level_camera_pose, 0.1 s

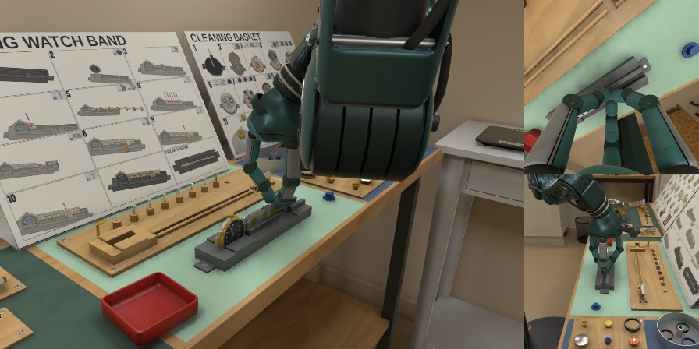R 33 249 582, 0 100 0, 98 0 -20, 3, tips 0 -10 153, 7 4 152, -10 5 153. Base. Camera 295, 1 35 94, 100 -3 0
R508562395500600500598500480003t500500500i500500500m500500500 B500500500

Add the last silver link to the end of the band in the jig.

R508562395500600500598500480000t500502499i499500500m503498499
